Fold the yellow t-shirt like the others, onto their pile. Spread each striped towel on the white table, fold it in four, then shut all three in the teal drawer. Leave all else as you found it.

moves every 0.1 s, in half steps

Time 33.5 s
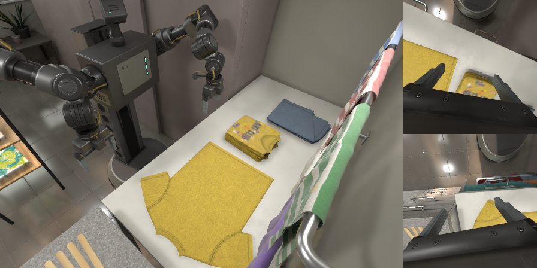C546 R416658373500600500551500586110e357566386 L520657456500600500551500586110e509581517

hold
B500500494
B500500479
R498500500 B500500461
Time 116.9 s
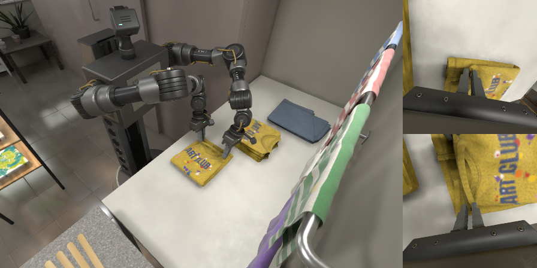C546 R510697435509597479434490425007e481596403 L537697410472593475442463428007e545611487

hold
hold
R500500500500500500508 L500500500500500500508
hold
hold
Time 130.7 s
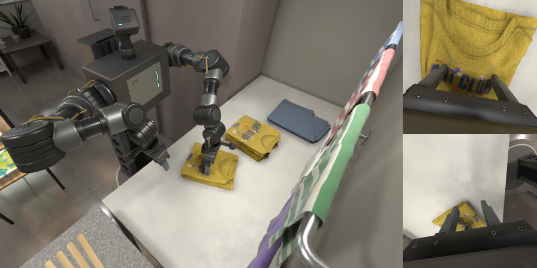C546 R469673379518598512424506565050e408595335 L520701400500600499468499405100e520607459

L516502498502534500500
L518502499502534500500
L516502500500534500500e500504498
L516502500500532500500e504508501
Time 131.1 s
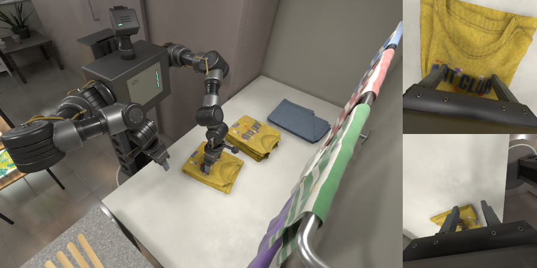C546 R469673379518598512424506565050e408595335 L523701400500600500448500415100e520607459

L516504502500526500500e504506501
L512504502500520500500e502504500
L506502501500512500500
hold
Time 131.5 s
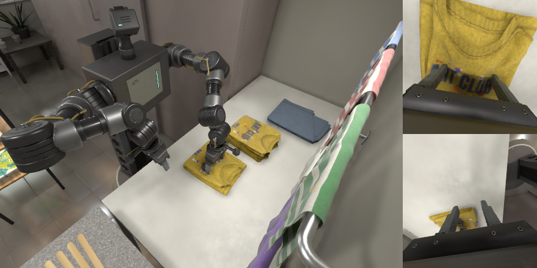C546 R469673379518598512424506564050e408595335 L525701400499600500439499421100e520608459

hold
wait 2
R502502500 L502482502500498498500
R506506503 L502464502500496498496
R509510505 L504452503500488498500
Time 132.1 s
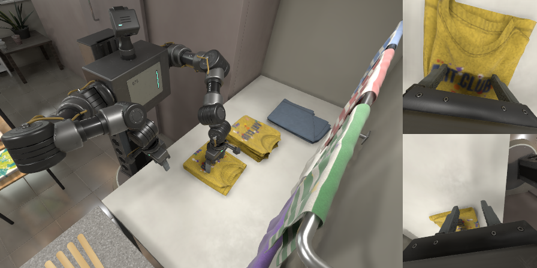C546 R470674379518598512424506564050e408595335 L525698400500600500439500420100e520606460

R513512510 L503454507500478498491
R516514513498500498500 L502464514501468496500
R520516517496500497497 L503474521501464494494
R521516519 L502480529499462492500
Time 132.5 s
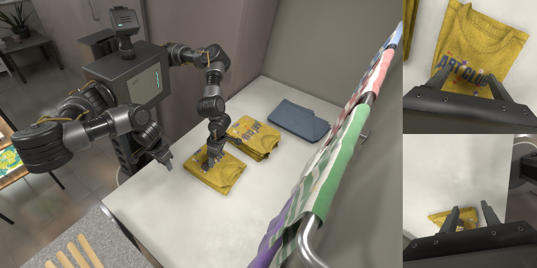C546 R473677381518598511424507564047e413596335 L526691402503600500455501411085e521602462

R523518522496500497500 L499484534499460494494
R523518522 L500488540499458494500
R523518524496500497500 L498490540501458494495
R525518524496500497500 L498492542501460492500
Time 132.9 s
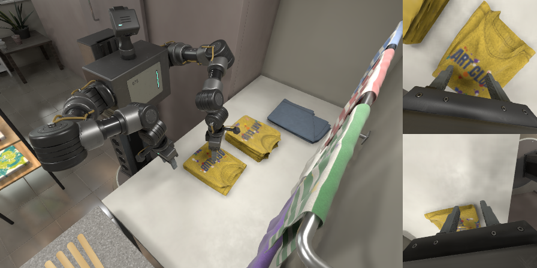C546 R477680385520598509424509564047e422597337 L526688410508600501482502402074e526599468

R525516522496500497500 L496494540501460492494e511484520
R523516522 L496496538499460492500e508482517
R521516521498500498497e538498516 L495496534499460492495e504482513
R521516519 L493500531499460492500e500482510
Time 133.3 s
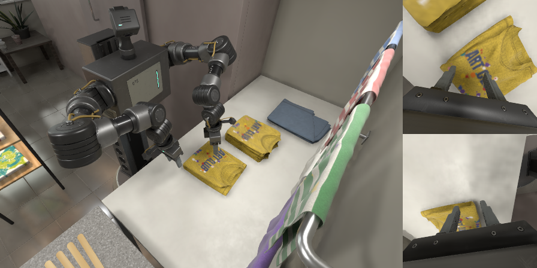C546 R482683390521598507424511564047e430597340 L525687417513599503509502400063e527596471

R521516519 L494502529497460491496e491476505
R521514519 L494502529498460490500e491482503
R519514519 L492502527498462490495e496492501
R519514519 L492504527498462490500e496494499
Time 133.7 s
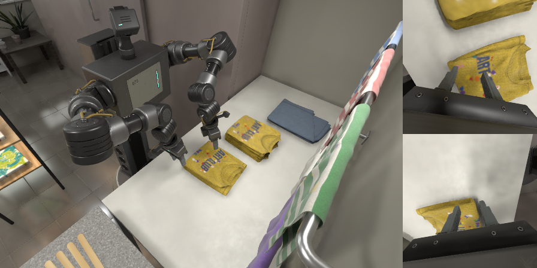C546 R486686393521597507424512564044e436598343 L524688422518598506535499406054e526593472

R519514519 L492506527498460490495e488486498
R521514519 L492506527498460490500e485486494
R519512519500500500497 L490508525498460490495
R519512519500500500497 L488510525498460490500e491500491
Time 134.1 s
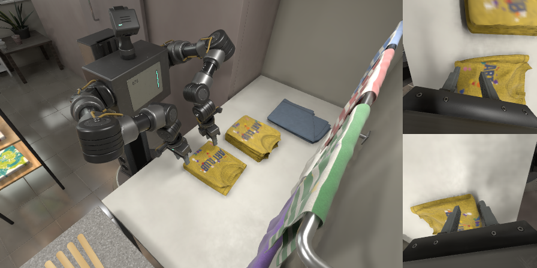C546 R490689397521597507424512564044e442599345 L522689427524597509559493419044e524591471

R520512517 L488512525497462491500e483492489
R518510515 L491510521497468491500e483490491
R513508510 L492508515499476494500
L495504507499486496500
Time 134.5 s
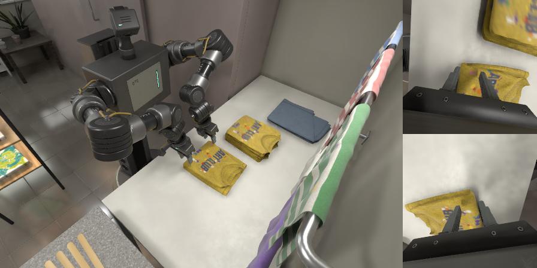C546 R493691400521597507424512564041e447601348 L520691431527596513574488434044e522590469

L497502504500494500497
R500500500
hold
hold
hold
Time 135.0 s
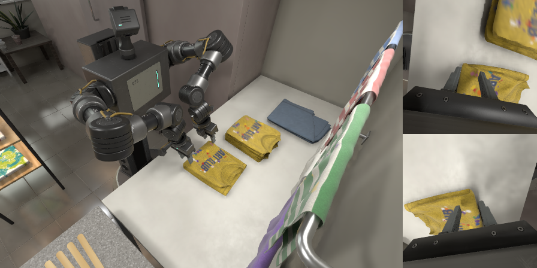C546 R493691400521597507424512564041e447601348 L520691432526595514576488436041e522591469

hold
R502504500 L500504500
R502512498 L498512498
R502520498 L496520497
R504526499 L497526495
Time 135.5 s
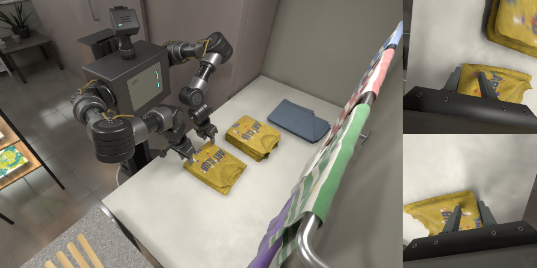C546 R494694400521597507424512564041e448603348 L519694431526595514576488436041e522592468

R504526499 L498528498
R502528498 L498528498
R500528500 L500528500
R500528500 L498528500
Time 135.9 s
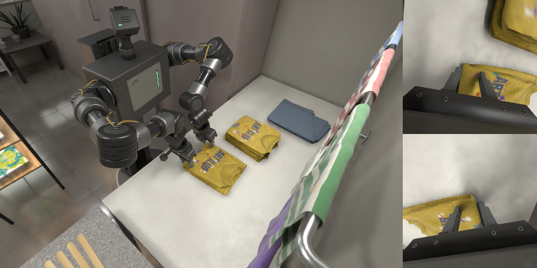C546 R494700400521597507424512564041e449607347 L519699431526596514576488436041e523597466

R500524500 L500524502
R502516500 L500516500
R500508502 L500510500
hold
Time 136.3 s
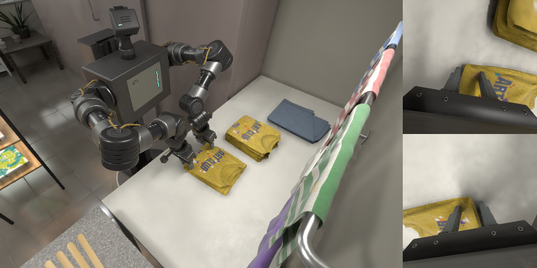C546 R494702400521597507424512564041e450610347 L519702431527595513576488436041e523599465

hold
hold
R500502498500500500496 L502502500500500500497
R502502498500500500492 L502502500500500500493
R503502496 L502502498
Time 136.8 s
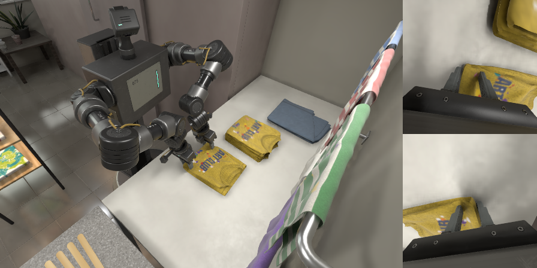C546 R494702400522597507424512564034e450610347 L519702431527595513576487436037e523599465

R502502498500500500495 L502502498502500500492
R503502496 L502502498
R502502498500500502496 L502502498500500502494
R503502496 L504504499500500502500
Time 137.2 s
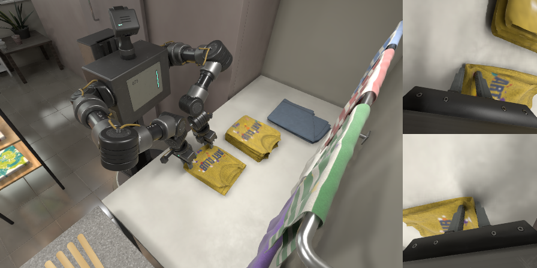C546 R495702399522597507424513564026e450610347 L520702430527595513576487436025e523599465

R504502499500500500495 L504504499500500502496
hold
R502502498502500500496 L502502498502500500495
R503502496
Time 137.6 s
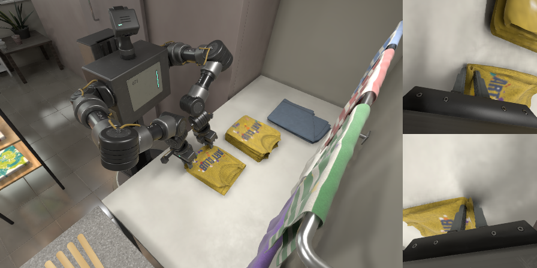C546 R495702399522597507424513564018e450610347 L520702430527595513576487436018e523599465

R503502496500500502495 L504504499502500500494
R503502496
R505502497500500500493 L504504499500500500493
R505502497500500500493 L507504497500500500493
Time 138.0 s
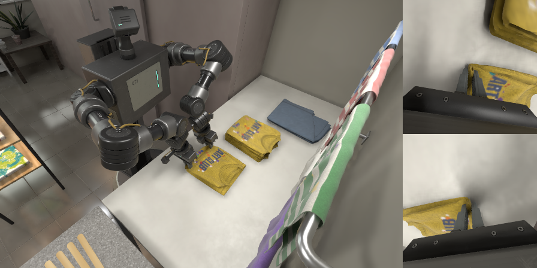C546 R496702398522597507424513564009e450610347 L520701430527595514576488436010e523599465

R505504495500500500495 L509504495500500500495
L507504497500500500495
hold
hold
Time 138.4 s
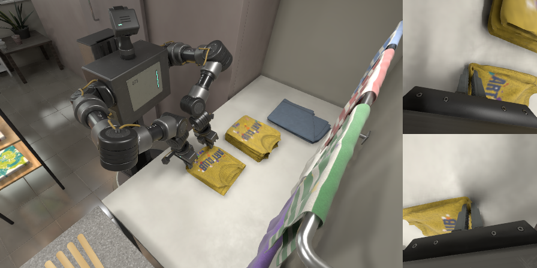C546 R496702398522597507424513564008e450610347 L521701429527595513576487436008e523599465

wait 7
R505490495 L507492497
R507474491498500500500 L511476494498500500500
R514454488496500497500e489460504 L516454488498500498500e490462511
R516440486497500495500e483448506 L518440487497500495500
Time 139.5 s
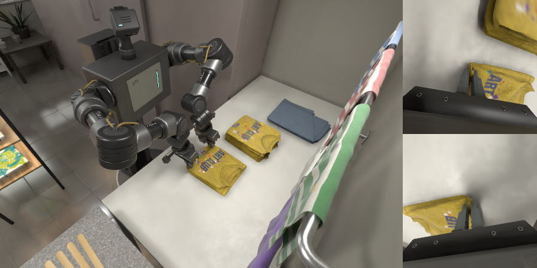C546 R498698397522597506424513564007e449607347 L523697428527595513576487436007e522596466

R518432485497500495500e481450505 L520432485497500493500
R521432483497500495500e481456505 L523432483495500493500
R525434482495500493500 L527434480495500493500
R530436478493500491500 L530436478495500493500
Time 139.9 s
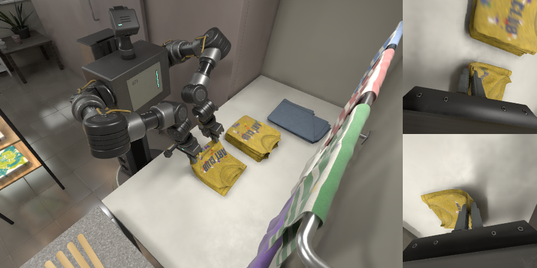C546 R502684393526597504425518563007e445597348 L527684424531594510575481437007e519587469

R534436479491500491500 L532438478493500491500
R534438477493500491500 L534438477493500491500
R538438475493500491500 L538438475493500491500
R540440474493500491500 L540440474493500491500
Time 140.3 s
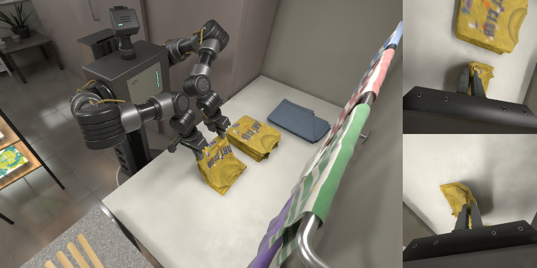C546 R508672389532595500426525562007e442591350 L534672420536593506574475438007e517581471

R540442474491500491500e494466515 L540440474494500489500
R540442474492500489500e492468515 L540442476494500489500
R540442476494500489500 L540442476494500489500
R540440478494500489500 L540442478494498489500
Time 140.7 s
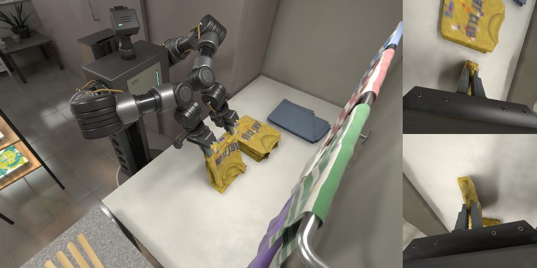C546 R516661384538592495428533561007e441585353 L542661415543590502572467439007e513577472

R543440480494500489500 L543440480494498489500
R547440485494498489500 L549440485494498489500e479478503
R552438490494498487500 L552438490494500487500e483480506
R555438494494498487500 L555440494494498487500e487482506
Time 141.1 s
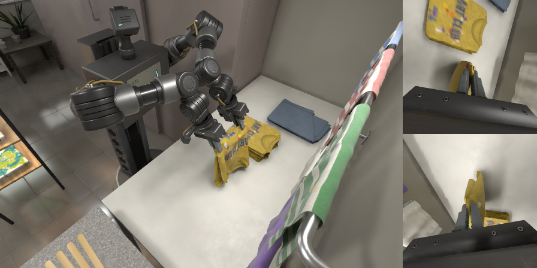C546 R525649381544589492430540559007e442581356 L551649412549587499570460441007e509574472

R557444498494498487500 L557444498494498487500e497488510
R558450503494498487500 L559448501494498487500
R558456505494498487500 L558456505494498487500
R558462507494500487500 L558462507496498487500
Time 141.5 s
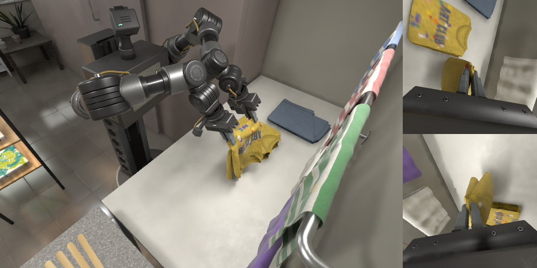C546 R537639381552585490432548556007e446578362 L562639412556583497567452444007e509572474

R557468513496500489500 L557468513496498489500
R560472519496498489500 L560472519496498489500
R563474526496496489500 L565476526496498489500
R566476532496496489500e538496544 L566478532498498490500
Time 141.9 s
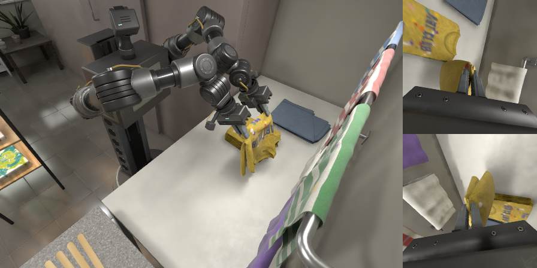C546 R548633384557581488435554554007e452577368 L574633415562579495565446446007e512571477

R568478534498498490500e539496550 L567478536498498490500
R567480538498498490500 L567480538498498490500
R565484540496498489500 L567484540496498489500e537502536
R564488542496498489500 L567490540495498491500e539506536
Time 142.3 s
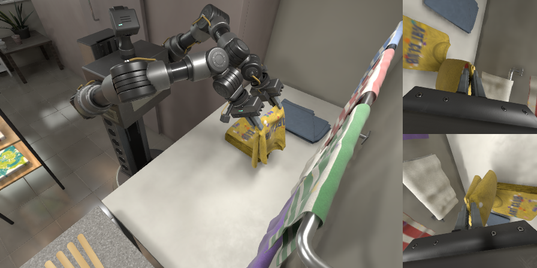C546 R561630391562577488438559552007e460577379 L587629422567574495562441448007e518571483

R565494540497498491500 L564494542497496491500e537508536
R563498540497498491500 L563496542497496491500
R559498541495498491500 L559498541497498491500e537510536
R558500543 L559500541497498491500e539514538
